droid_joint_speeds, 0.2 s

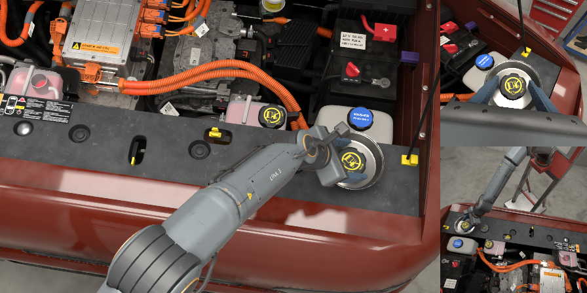R joints -13 55 72 -55 25 -103, 914 111 36, 63 -20 -75, -31 -95 0, 83. Torso joints 665. Camera 405 -63 1201, 22 31 -93, 81 -59 -1

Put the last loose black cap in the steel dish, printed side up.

[-0.03, -0.20, 0.08, 0.19, 0.09, -0.20, 0.23, 0.000]
